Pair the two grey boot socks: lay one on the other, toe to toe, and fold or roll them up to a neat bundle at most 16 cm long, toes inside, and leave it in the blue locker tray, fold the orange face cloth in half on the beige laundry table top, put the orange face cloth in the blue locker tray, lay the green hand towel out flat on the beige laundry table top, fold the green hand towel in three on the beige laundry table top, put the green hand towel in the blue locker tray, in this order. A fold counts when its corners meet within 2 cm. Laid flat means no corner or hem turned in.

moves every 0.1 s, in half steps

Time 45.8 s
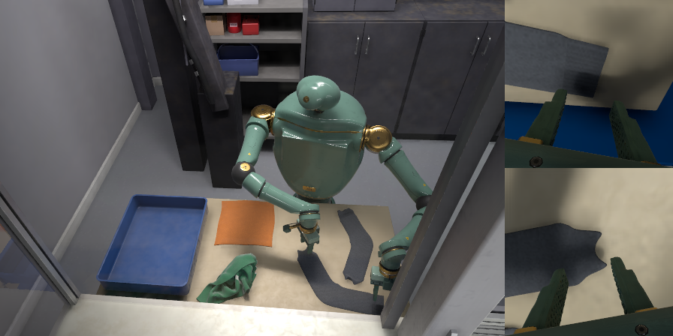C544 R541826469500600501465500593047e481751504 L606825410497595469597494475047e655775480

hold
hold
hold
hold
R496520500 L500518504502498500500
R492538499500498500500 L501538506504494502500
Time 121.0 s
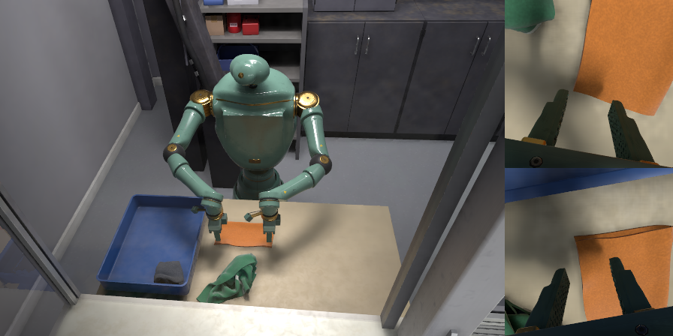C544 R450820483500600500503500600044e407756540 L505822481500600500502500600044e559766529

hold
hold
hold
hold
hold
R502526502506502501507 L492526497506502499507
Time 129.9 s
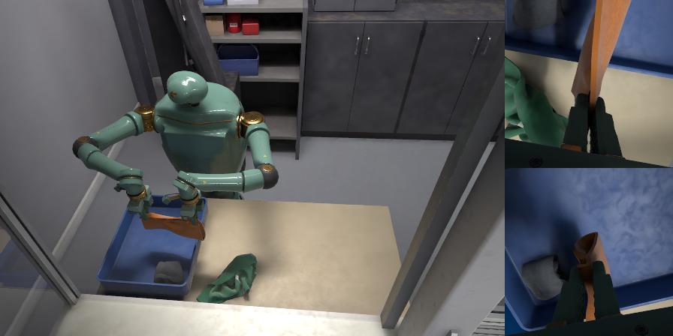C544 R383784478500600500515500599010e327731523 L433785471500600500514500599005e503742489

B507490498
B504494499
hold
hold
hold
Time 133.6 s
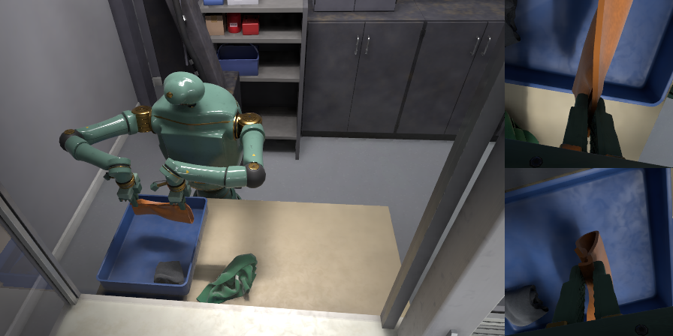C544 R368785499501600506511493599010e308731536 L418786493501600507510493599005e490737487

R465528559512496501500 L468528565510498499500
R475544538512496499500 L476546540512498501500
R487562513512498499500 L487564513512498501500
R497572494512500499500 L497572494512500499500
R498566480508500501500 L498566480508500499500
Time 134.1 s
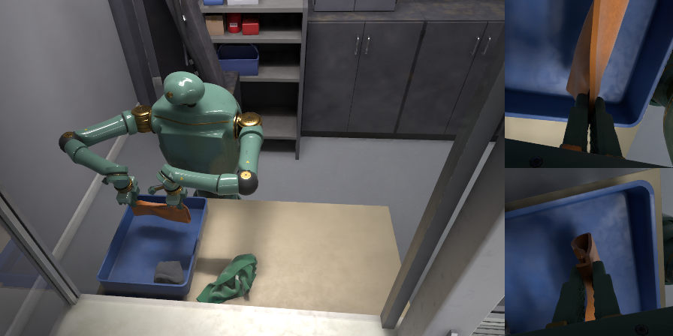C544 R362799506502598518509482598010e304739540 L413800502502599517509483598005e484749487

R497556468504500500500 L497558468504500500500
R498544456 L496544455
R497534446496500500500 L497534444
R497528442492500499500 L497530442496500502500e493528505
R495530439492500501500 L495532439492498501500e492530505
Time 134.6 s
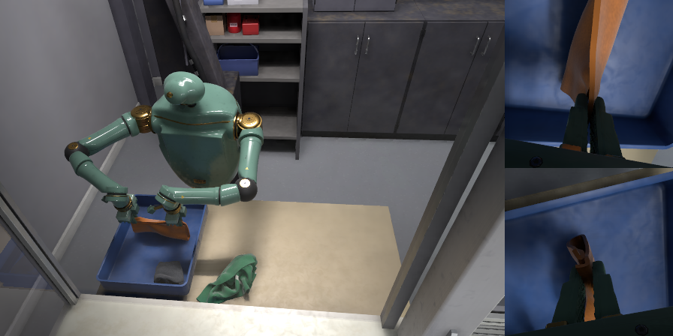C544 R361811494502598519509481598010e309746534 L412812490502598518509481598005e482758489

R497536442490500501500 L495536441490498501500
R497542442486500501500 L497542442488500501500
R497544446486500501500 L497544446486500501500
R496544449486500501500 L496544449486500501500
R498540452486500501500 L496540451488500503500
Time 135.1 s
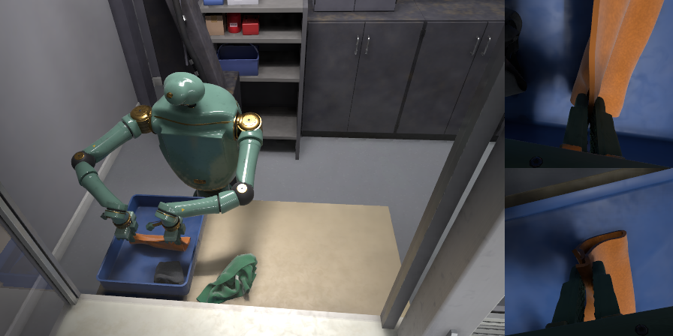C544 R360823479501600510509490599010e315755529 L410824474502600509509491599005e479766491

R498538456488500501500 L496538455488500503500
R498536456488500501500 L498538456488500501500
R498532460488502501500 L498534460488500501500
R498520476 L498520476
R499504492496500500500
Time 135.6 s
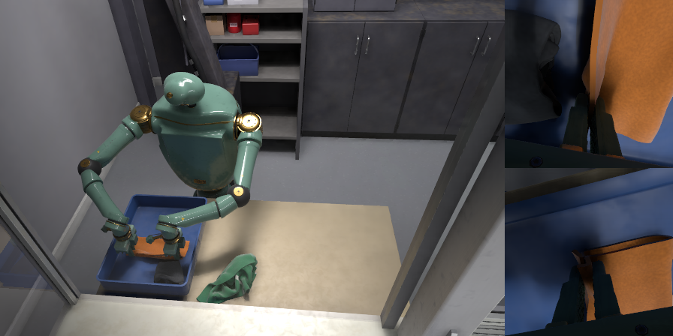C544 R359832469500600501509499600011e320761527 L409833464500600501509499600005e475770493

hold
L500502498
hold
hold
R500500500498500500520 L502500500498500500525
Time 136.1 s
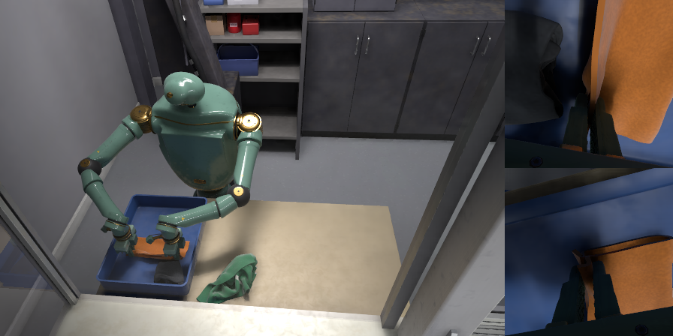C544 R359832469500600501509499600011e320761527 L409833464500600501509499600005e475771493

hold
L500502498
hold
hold
hold
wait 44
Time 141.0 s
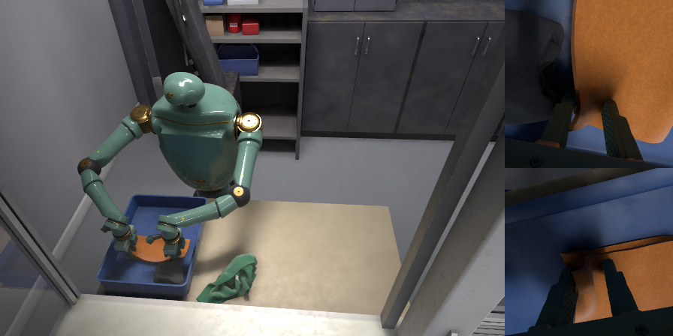C544 R359832468500600500509500600031e319761527 L409833464500600500509500600030e475771493

R502496500 L500496500
R500484496 L500482498
R501466492 L501466494
R499448492 L503448494500500500503
R494436495500500500507 L505436494500500500508
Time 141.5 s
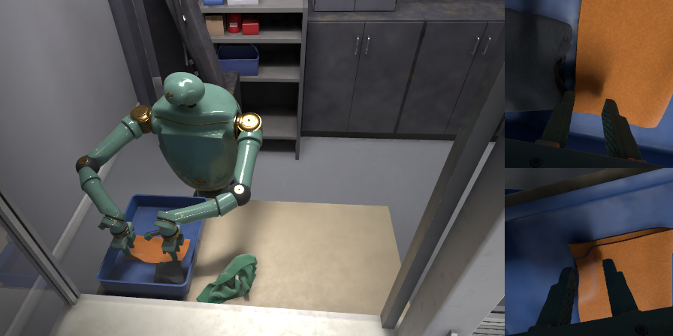C544 R359823467500600500509500600031e319758526 L410824462500600499509500600038e476767491

R490424497 L508426497
R488418501502500500507 L512420499500500500506
R486416503 L516414501
R486422503 L516420501
R492452501 L508452501
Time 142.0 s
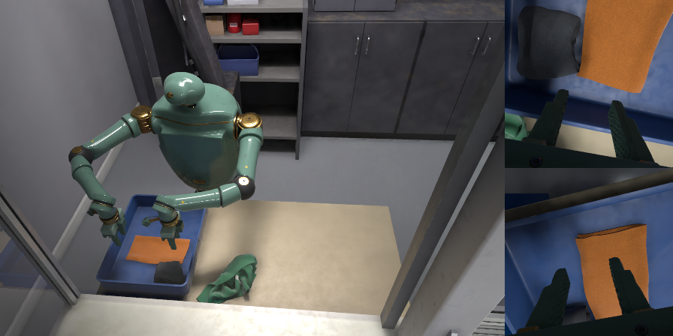C544 R355802467500600500509500600044e315746527 L413803462500600499509501600044e480754488

hold
hold
R500500500
hold
hold
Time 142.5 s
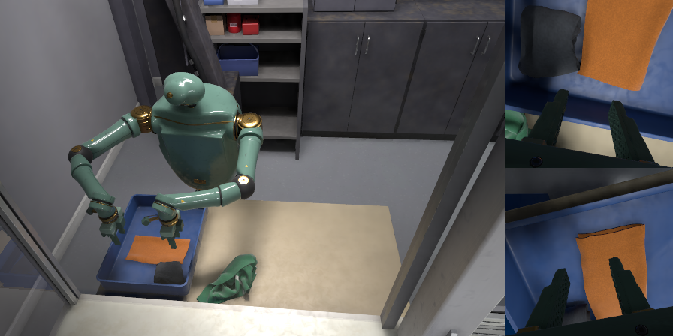C544 R355802467500600500509500600044e316745527 L413803462500600500509500600044e480753488

B502507505
B504519513
B507531521
B509542529
B510551535
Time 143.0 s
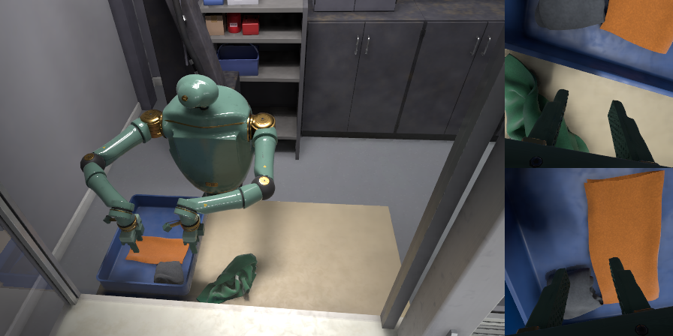C544 R380802456500600500502500600044e332745515 L438803455500600500501500600044e499753486

B511556539
B512559542
B512558541
B511554537
B509548532
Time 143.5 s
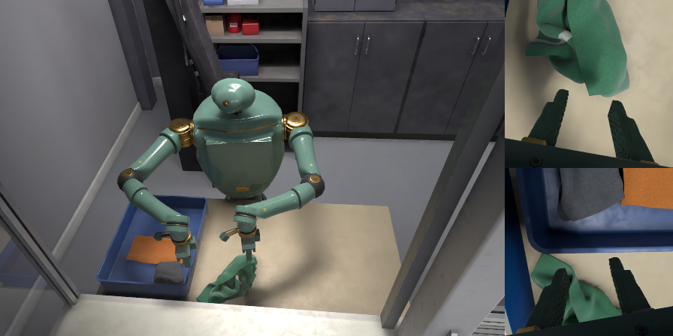C544 R431802439500600501487499599044e375745491 L489803447500600500486500599044e545753487

B507537526
B506525518
B503512508
L494498501
hold
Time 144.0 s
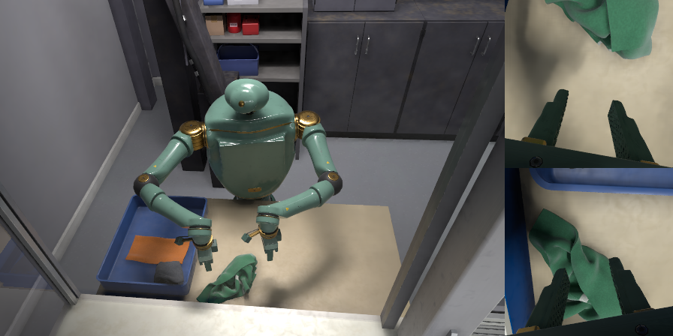C544 R446802436500600500483500598044e392745484 L503803447500600500482500598044e562753490

hold
hold
hold
hold
hold
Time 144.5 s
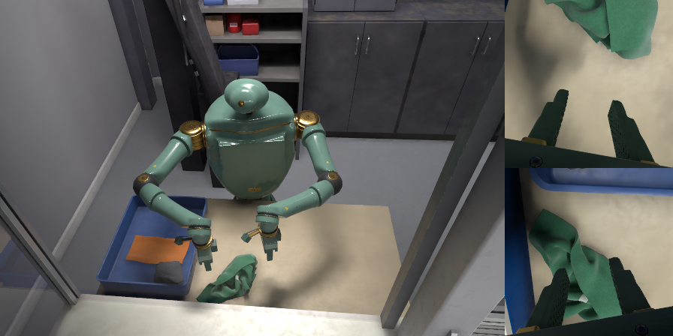C544 R446802436500600500483500598044e392745484 L503803447500600500482500598044e561753490

hold
R493528485491472509497 L482510498509478507497
R485558471480446518500 L462522495519458516500
R483570462478436522500 L455526492523450516494
R485568463480436524495 L457524492525450514493
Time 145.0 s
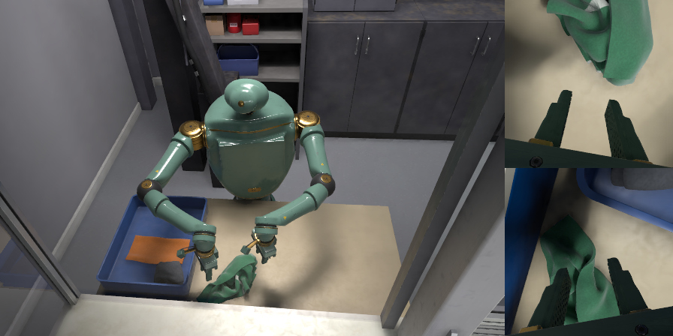C544 R443814430489598487446505584036e394752484 L495808445489599512453484587034e555755489

R483568464481436528500 L456526494527452512500
R483562468485442529500 L460524495525456510500
R492538481490464519500 L476514496515472507500
R499512494 L492504499
hold
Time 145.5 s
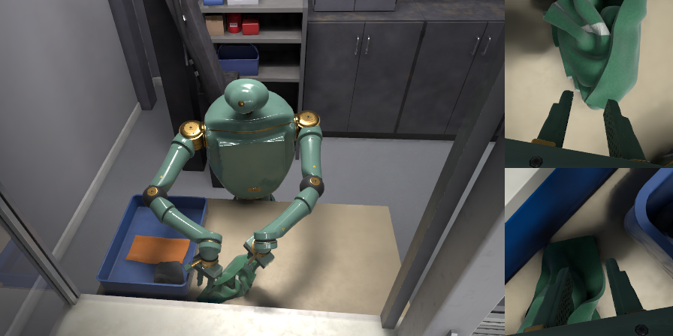C544 R440824424479594473421500561036e397760484 L489812444478595523434468568034e545757489

hold
R493522493 L495520508498510500500
R489542487 L491540515498520500500
R489544487 L489542515500520500500
R493534489 L491534511500516500500
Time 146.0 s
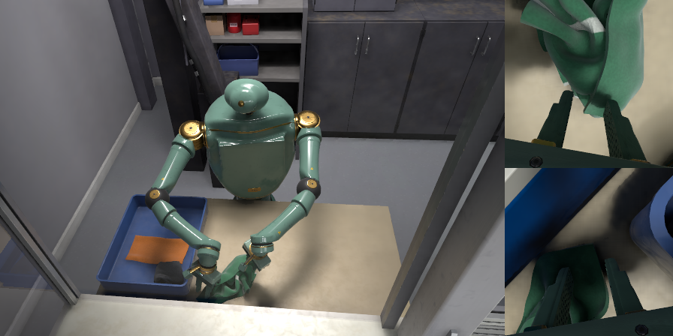C544 R438832421479594473421500561036e398764485 L487820447481595525444469576034e542761490

R496524496 L495526508
R498518500500500500493 L500518504500502498490
R500518498 L498510502500502498490
R502514496502500500490 L496504502500500500490
R502514496502500500490 L496500504
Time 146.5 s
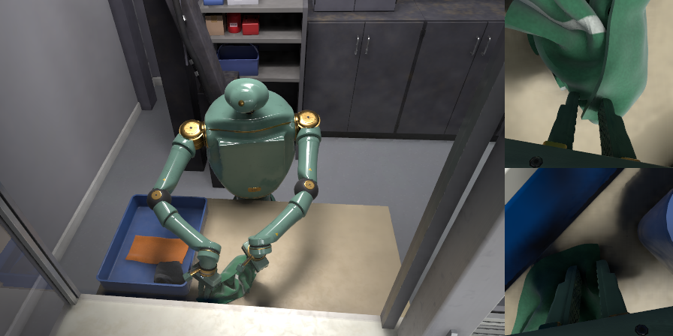C544 R439834420480594472421501561018e399765485 L486823449482595525445469578019e540763491

R502514498502500502494 L498498504500500500490
R504514496 L496500504
R502514498502500502496 L496500504500500500494
R504514496 L498500504500500500494
R504514496 L498500504
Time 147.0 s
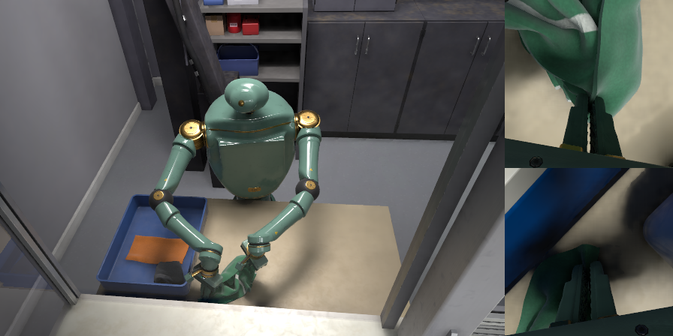C544 R440834419479594473421500561006e401765484 L485823450482595525445469578005e542763491

R504514496500500500495 L496500504
R504514496 L496500504
hold
R502512500
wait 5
L500500498
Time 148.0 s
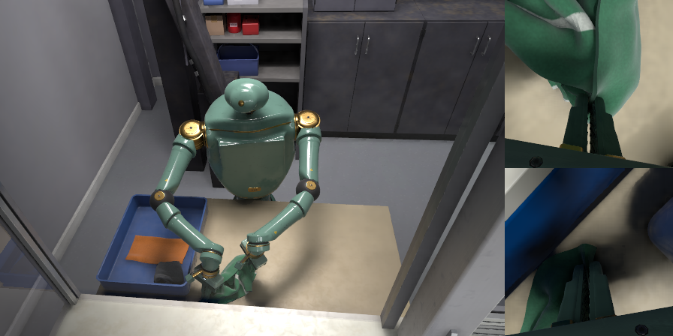C544 R441834419479594472421500561004e402766483 L485823451482595525445469578005e542764491

hold
L500500498
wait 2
R502484502 L500472498490500501500
R502454500502502498500 L502442496480500500500
R502430500501508492500e482460496 L509428493470502497500
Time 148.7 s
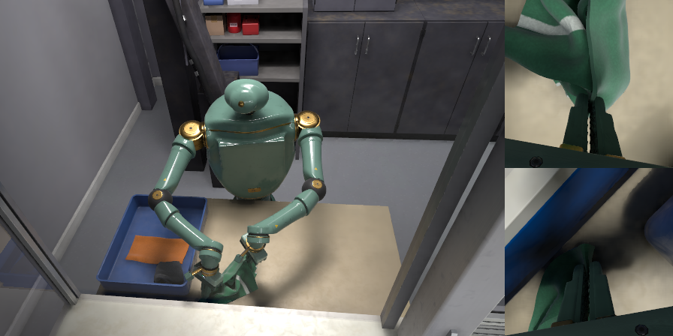C544 R441827418480594473422501562004e401763483 L485815449482597515446478581005e547761490

R500424504501514486500 L513428487464508493500
R500422502502518482500 L518430481459512488500
R502422500500522478500 L522430474453514486500
R504418500496524478500 L527428470453516486500
R504416500492524481500 L527428472455516486500
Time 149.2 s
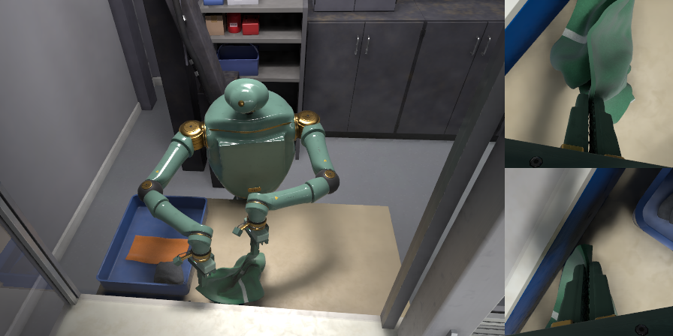C544 R442805419493596473437517576004e394753484 L491795443492596475457520588004e558750489

R504414500483526482500 L527424470457516486500
R506414501475526486500 L527424468459516488500
R506410501469526487500 L527422466459516490500
R508408501463526489500 L527420464459516490500
R510406499459526488500 L527418464461516491500
